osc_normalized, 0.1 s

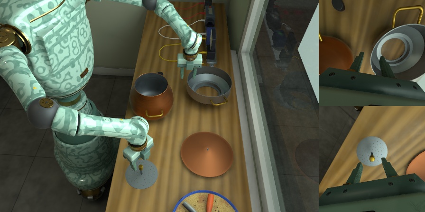R 551 -269 101, 1 0 -100, 34 94 0, 55. L 571 236 128, 0 0 -100, 94 35 0, 46. Base. Camera 840 -753 1068, -26 61 -75, 92 39 0

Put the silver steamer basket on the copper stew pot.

[-0.003, -0.004, -0.004, 0.000, 0.000, 0.000, -0.01, 0.000, 0.000, 0.000, 0.000, 0.000, 0.000, 0.16, 0.000, 0.000, 0.000]
